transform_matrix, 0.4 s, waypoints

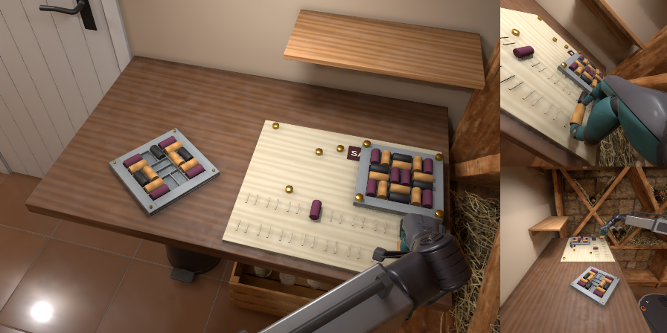R 522 -604 921, 12 -3 -99, 96 -23 12, 20, tips 15 16 122, 15 70 123, 6 33 80, -8 30 73, -16 31 63. Base. Camera 42 -300 1725, 66 1 -75, 1 -100 0
matrix: 0.236 0.964 0.120 0.522 0.972 -0.235 -0.027 -0.604 0.002 0.123 -0.992 0.921; gripper: 0.020; thumb: 0.015 0.016 0.122; index: 0.015 0.070 0.123; middle: 0.006 0.033 0.080; ring: -0.008 0.030 0.073; little: -0.016 0.031 0.063
base: 0.000 0.000 0.000

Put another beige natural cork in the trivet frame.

matrix: 0.094 0.990 0.108 0.564 0.996 -0.093 -0.013 -0.523 -0.003 0.109 -0.994 0.942; gripper: 0.006; thumb: 0.015 0.029 0.120; index: 0.016 0.057 0.121; middle: 0.006 0.032 0.074; ring: -0.008 0.028 0.067; little: -0.016 0.030 0.059
